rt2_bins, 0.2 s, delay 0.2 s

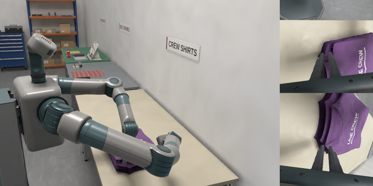R 630 -150 908, 11 67 -74, 11 73 68, 14. L 445 -96 907, 6 38 -92, 14 91 39, 14. Base. Camera -146 -1222 1750, 49 81 -33, 86 -52 1

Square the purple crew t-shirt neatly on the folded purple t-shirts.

0 134 139 135 118 129 128 232 130 137 134 123 129 128 222 128 128 128
